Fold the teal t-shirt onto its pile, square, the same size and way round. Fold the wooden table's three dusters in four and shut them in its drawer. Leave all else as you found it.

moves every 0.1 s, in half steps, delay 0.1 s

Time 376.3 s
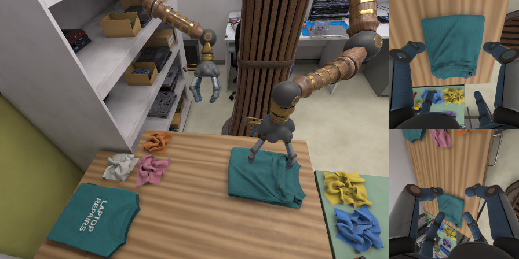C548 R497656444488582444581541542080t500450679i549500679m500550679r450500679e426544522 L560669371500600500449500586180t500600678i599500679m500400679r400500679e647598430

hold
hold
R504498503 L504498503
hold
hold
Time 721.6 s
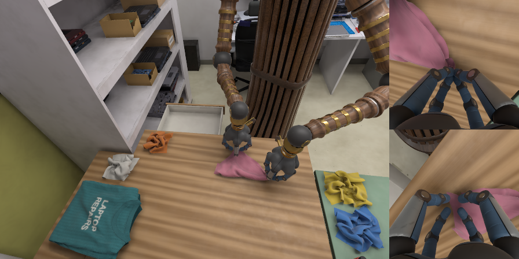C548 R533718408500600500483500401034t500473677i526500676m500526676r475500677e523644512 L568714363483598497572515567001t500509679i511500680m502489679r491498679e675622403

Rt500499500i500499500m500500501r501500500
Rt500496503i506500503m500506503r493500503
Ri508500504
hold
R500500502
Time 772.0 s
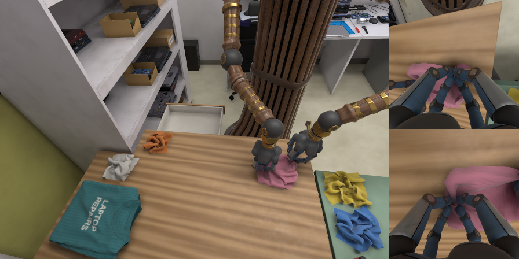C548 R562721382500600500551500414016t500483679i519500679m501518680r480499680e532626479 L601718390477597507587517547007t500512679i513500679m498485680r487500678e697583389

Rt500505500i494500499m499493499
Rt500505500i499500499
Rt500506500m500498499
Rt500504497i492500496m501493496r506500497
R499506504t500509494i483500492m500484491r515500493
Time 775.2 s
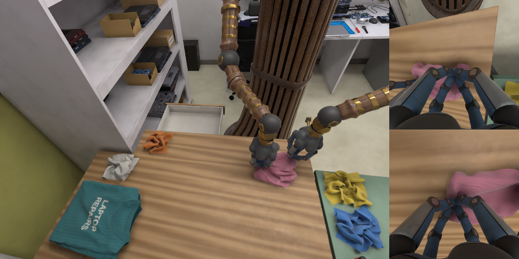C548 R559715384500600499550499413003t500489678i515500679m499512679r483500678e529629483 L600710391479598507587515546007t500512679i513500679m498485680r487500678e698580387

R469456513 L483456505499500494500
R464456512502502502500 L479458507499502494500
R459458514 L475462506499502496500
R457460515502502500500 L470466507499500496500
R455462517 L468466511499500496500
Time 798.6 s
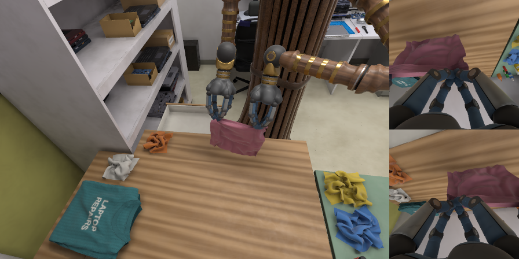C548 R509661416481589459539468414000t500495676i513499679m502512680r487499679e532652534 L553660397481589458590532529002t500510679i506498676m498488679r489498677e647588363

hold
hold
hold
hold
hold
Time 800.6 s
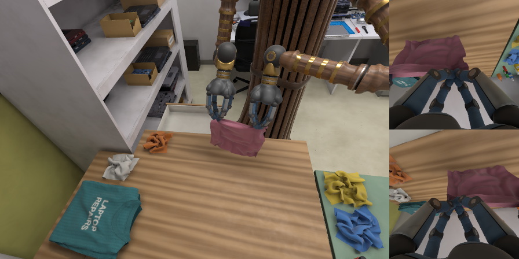C548 R509661416481589459539468414000t500495676i513499679m502512680r487499679e524650535 L553660397481589458590532529002t500510679i506498676m498488679r489498677e647588363

Re451490502
Re447488502
Re443486501
Re439484500
Re435480500
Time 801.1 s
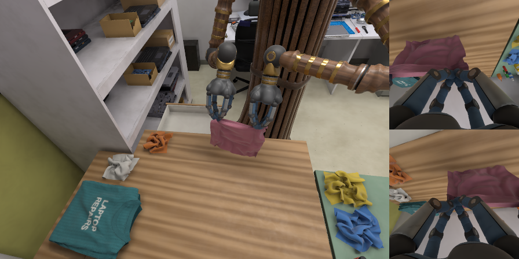C548 R509661416481589459539468414000t500495676i513499679m502512680r487499679e512648536 L553660397481589458590532529002t500510679i506498676m498488679r489498677e647588363

Re434476497
Re417468497
Re426468496
Re452478496
Re468486497
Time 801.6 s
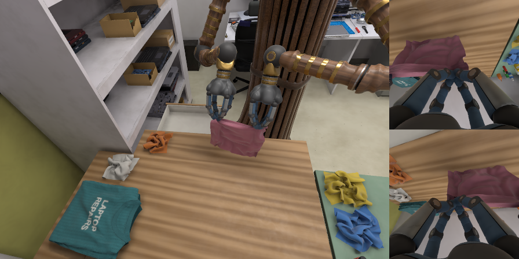C548 R509661416481589459539468414000t500495676i513499679m502512680r487499679e496642536 L553660397481589458590532529002t500510679i506498676m498488679r489498677e647587363

Re480492497
hold
hold
hold
hold
hold
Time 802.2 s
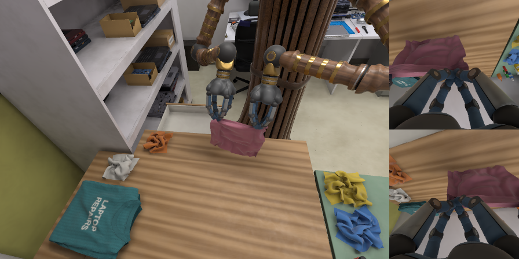C548 R509661416481589459539468414000t500495676i513499679m502512680r487499679e492640536 L553660397481589458590532529002t500510679i506498676m498488679r489498677e647588363

hold
R505508517502498498500 L507508519507498497500
R511518530507496497500 L513516534513494496500
R514522537511494496500 L518520541515494494500
R516524539513492496500 L519522546517494493500
R515526543515492494500 L518526552520492491500
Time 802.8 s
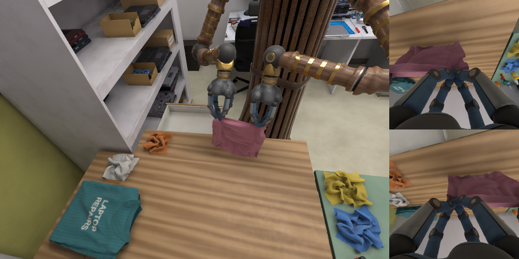C548 R512665422485592463542472414000t500495676i513499679m502512680r487499679e494641539 L556664404486593466590526535002t500510679i506498676m498488679r489498677e648591365

R515526547515492494500 L518528553520492491500
R516528551515492494500 L519528558522492491500
R517528557515494494500 L520526564524492492500
R518524566515494496500 L521524570524494492500
R519522570515496496500 L522524576523496494500
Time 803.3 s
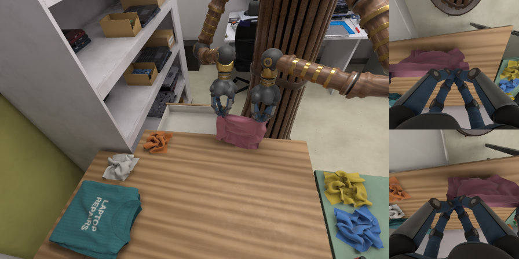C548 R517673436492597475547481414000t500495676i513499679m502512680r487499679e495643546 L562672420496599486588511546002t500510679i506498676m498488679r489498677e650601371

R517524570515496496500 L522524578525496494500
R516524563515496496500 L518524574526496492500
R511526546515496496500 L515524557524496492500
R505530529515496496500 L510528540521496493500
R502536514513498496500 L505536521517498497500
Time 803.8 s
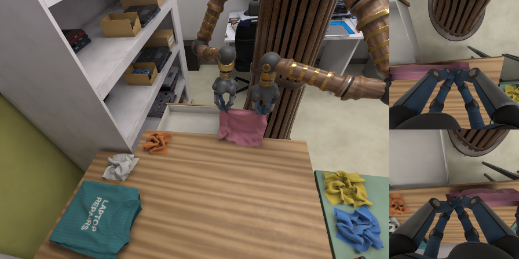C548 R521680451496599487550490414000t500495676i513499679m502512680r487499680e493642555 L567679439503600508587494550002t500510679i506498676m498488679r489499677e653609378

R501540504511500496500 L503542507511500498500
R500542500509500497500 L502546500509500497500
R500540502508500499500 L502544500
R501524504 L502526502
L502508502
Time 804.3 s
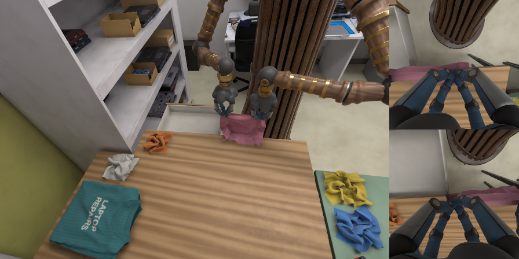C548 R522691452499600496550497413000t500495676i513499679m502512680r487499680e494642553 L568691440505599516586488549002t500510679i506498676m498488679r489499677e655611381

hold
hold
hold
L500498502
hold
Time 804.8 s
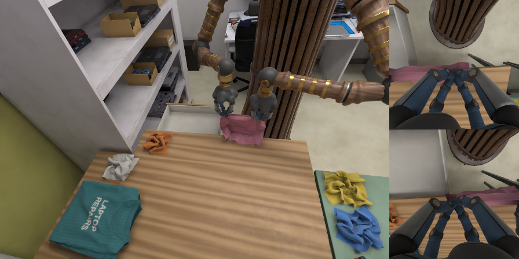C548 R522692453499600496550497413000t500495676i513499679m502512680r487499680e494642553 L568692441505599516586488549002t500510679i506498676m498488679r489499677e656612381

R499494504 L501494504
R501470508498500500500 L503470509
R502444512 L504444513
R503434517496500499500e468484495 L503434517500500500500
R503438519496500501500e438468492 L503436517
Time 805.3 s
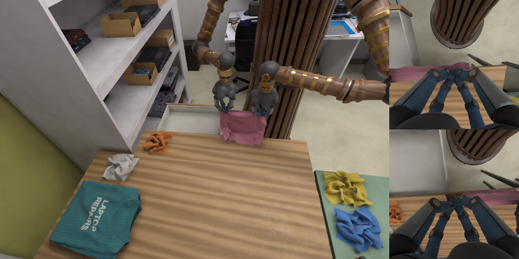C548 R522683454499600495550496413000t500495676i513499679m502512680r487499680e494642553 L568683442504599516586488549002t500510679i506498676m498488679r489499677e656611380

R501446518496500501500e435462490 L503446517
R502458514496500501500e447466491 L502456514
R500474510e461474494 L502472511
R501488508498498500500e468478497 L503490507
R501508504e466476497 L503510505
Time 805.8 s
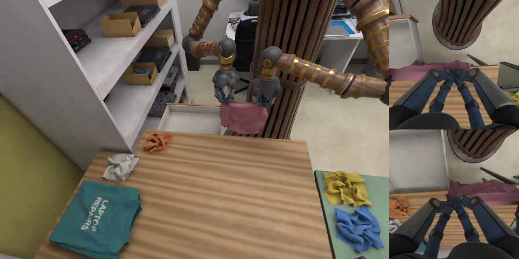C548 R523672457497600491550493414000t500495676i513499679m502512680r487499680e479634552 L569672445504599516586488549002t500510679i506498676m498488679r489499677e654610379

R502526502502500498500e465474492 L501526504
R500542502e478484497 L500542502
R500556502502500498500 L502554502502500500500
R500560502502500498500 L502560502
R499556504 L502556502500500500500
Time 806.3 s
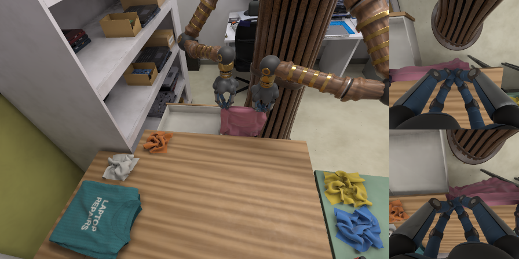C548 R523683457499600493550494414000t500495676i513499679m502512680r487499680e473629552 L569683445505598517586487549002t500510679i506498676m498488679r489499677e655611380

R499534504 L502534502
R500510502500500500500
hold
hold
hold
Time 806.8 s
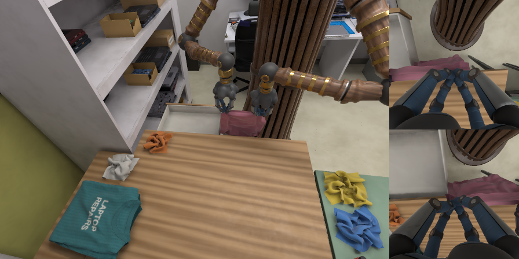C548 R523689457499600493550495414000t500495676i513499679m502512680r487499680e474630553 L569689445504598517586488549002t500510679i506498676m498488679r489499677e655612381

hold
hold
hold
L502500500
hold
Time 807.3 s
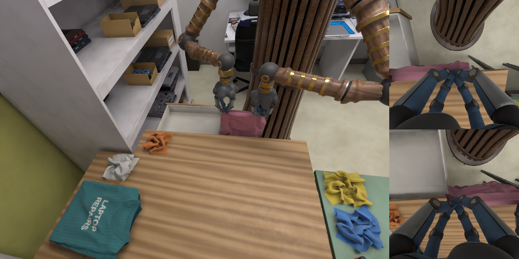C548 R523689457499600493550495414000t500495676i513499679m502512680r487499680e474630553 L569689445504598517586488549002t500510679i506498676m498488679r489499677e655612381

hold
hold
hold
hold
R496508489 L498506489498500500500
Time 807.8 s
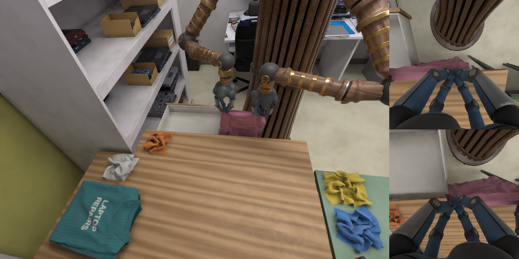C548 R523689457499600493550495414000t500495676i513499679m502512680r487499680e474630553 L569689445504598517586488549002t500510679i506498676m498488679r489499677e656612381

R494516475502500500500 L494514475496500501500
R491520466 L491520466
R490520462 L492522462496500501500
R490520460500500500500 L490522460494500501500
R491522458 L489522458494500501500
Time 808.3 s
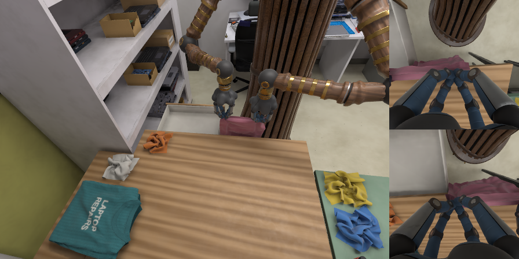C548 R521694449499600495551496414000t500495676i513499679m502512680r487499680e476631547 L567694437504599514586490550002t500510679i506498676m498488679r489499677e656611380

R487522455500500500500 L489520456496500501500
R487520453502500500500 L489518454496500501500
R488516449 L488518449494500501500
R486514447 L486516447493500503500
R485514445 L487514445493500503500
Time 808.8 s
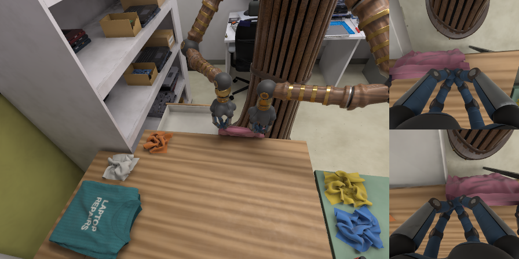C548 R517700435499600497551498414000t500495676i513499679m502512680r487499680e478632535 L563700423503600510586493550002t500510679i506498676m498488679r489499677e655608378

R485514443 L487514445494500501500
R485512441 L485512443494500501500
R483512441 L485512441494500501500
R483510441 L485510441493500503500
R483506441 L485508441493500503500
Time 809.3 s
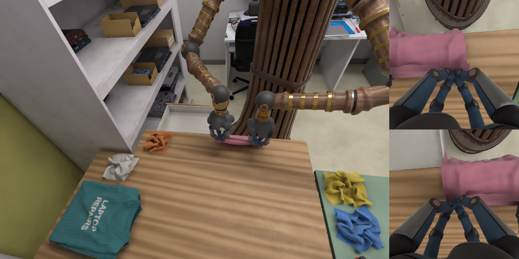C548 R513704418499600497551498414000t500495676i513499679m502512680r487499680e480629520 L559704406502600505587496550002t500510679i506498676m498488679r489499677e654606375

R484504439 L485504441494500501500
R483502441 L485502443494500501500
R483498443 L485500443494500501500
R485496445e503470446 L485498443494500501500
R485496445496500501500e505470446 L486498447493500503500
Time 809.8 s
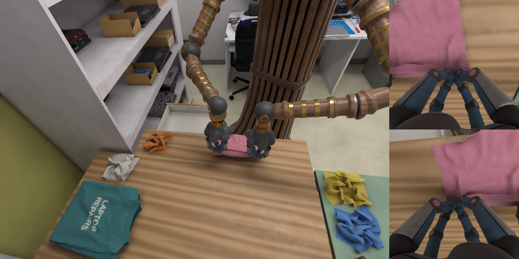C548 R508705401499600497550498414000t500495676i513499679m502512680r487499680e481623505 L554705389500600500587500550002t500510679i506498676m498488679r489499677e652603373

R484496447e510472451 L488496449
R486496449496500501500e512474453 L488496449496500501500
R488494451496500501500 L488496451494500501500
R487494455496500501500 L489496456
R488494460 L490494460496500501500
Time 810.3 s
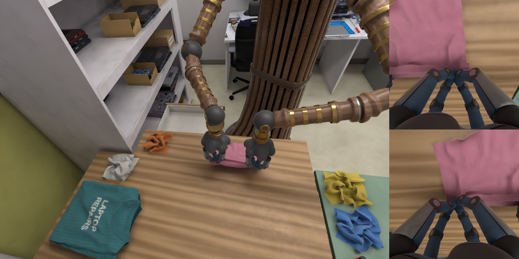C548 R504705386499600495551497414000t500495676i513499679m502512680r487499680e484616491 L550705374499600496587503550002t500510679i506498676m498488679r489499677e649600370

R490492464496500501500 L490492464496500501500
R491492468 L491494468496500501500e487488490
R495494483 L497496483
L501496496
hold
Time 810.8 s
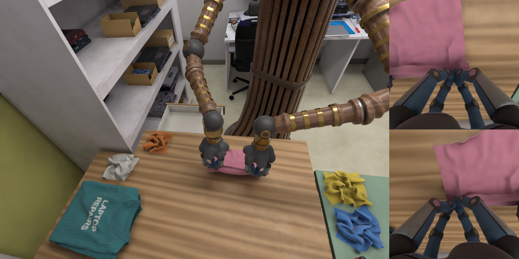C548 R502704377498600494551496414000t500495676i513499679m502512680r487499680e487611483 L548704365498600494587505550002t500510679i506498676m498488679r489499677e647597368

hold
hold
hold
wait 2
R498498510500496500500 L500498514500496500500
R497498518502494500500 L499498528502492500500
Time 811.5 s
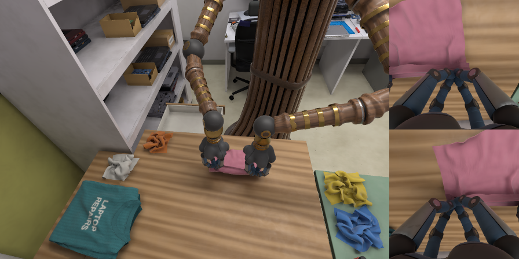C548 R502704378498600493551495414000t500495676i513499679m502512680r487499680e487611484 L548704365498600493587505550002t500510679i506498676m498488679r489499677e647597368

R497498522502492498500 L501498535502492498500
R498498524502490498500 L502498537502492498500
R500498526504488499500 L502498539502490498500
R501500529504488501500 L504500539502488498500
R501502531504492501500 L505502541504490501500
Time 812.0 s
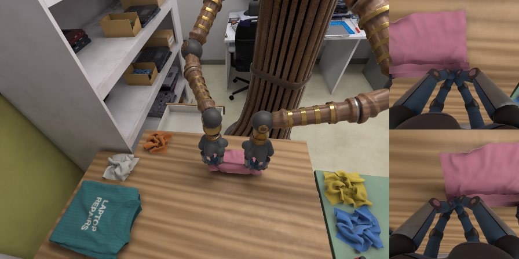C548 R502704383499600496558497419000t500495676i513499679m502512680r487499679e484612487 L548704374499600495582503557002t500510679i506498676m498488679r489499677e648601370

R505506533504494499500 L507504544504492501500
R508512536 L507506544502494498500
R506516537502496500500 L507512544502496498500
R506518535504496501500 L507516544504496499500e498514510
R505520533504496499500 L508518540e498514510
